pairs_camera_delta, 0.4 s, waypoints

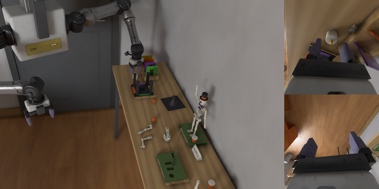R -472 106 1267, -7 78 62, 82 -31 49, 94. L -46 -177 1989, -7 78 62, 82 -31 49, 56. Base. Camera 1166, 7 -78 -62

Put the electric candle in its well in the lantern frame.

R: position x=+0 y=+0 z=+0 | L: position x=-3 y=+35 z=+27 | base forward=+0 left=+0 turn_left=+0.0
